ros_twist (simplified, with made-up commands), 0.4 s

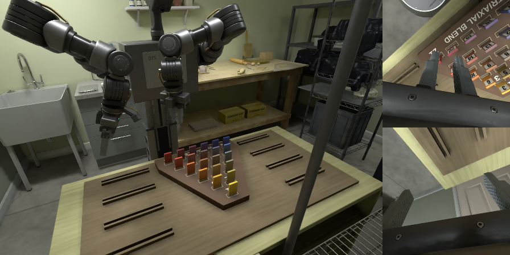R 390 -337 197, -10 -33 -94, 96 -30 0, 110. L 376 -56 215, -8 5 -100, 81 59 -3, 23. Base. Camera 1085 -324 571, -80 38 -46, 44 90 -4

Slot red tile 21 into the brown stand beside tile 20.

right_twist: {linear: {x: 0.000, y: 0.000, z: 0.000}, angular: {x: 0.00, y: 0.00, z: 0.00}}
right_gripper: {position: 0.110}
left_twist: {linear: {x: -0.008, y: 0.018, z: -0.006}, angular: {x: 0.11, y: 0.01, z: 0.20}}
left_gripper: {position: 0.063}
cmd_vel: {linear: {x: 0.000, y: 0.000}, angular: {z: 0.000}}
